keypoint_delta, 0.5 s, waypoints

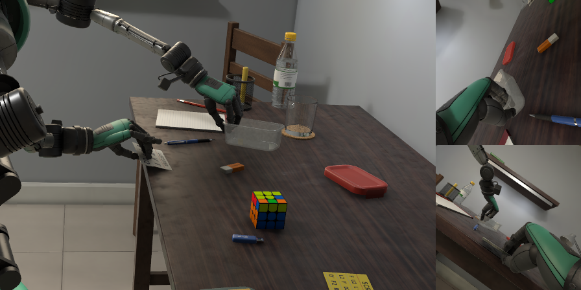R -117 570 1517, 71 64 31, 59 -77 24, 0, tips 15 35 124, 21 50 125, 4 49 125, -13 48 122, -28 90 109. L 78 553 1703, 35 93 14, -83 23 51, 0, tips 16 -36 124, 21 -51 125, 4 -51 124, -13 -50 122, -29 -52 110. Camera 1343, 3 33 94, 100 -9 0

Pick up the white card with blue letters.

R552447523475525480481530480t501512496i499492497m500497498r500499500l500497501 L500471500501501498501501498t500485495i499505498m500500500r500502499l501502500
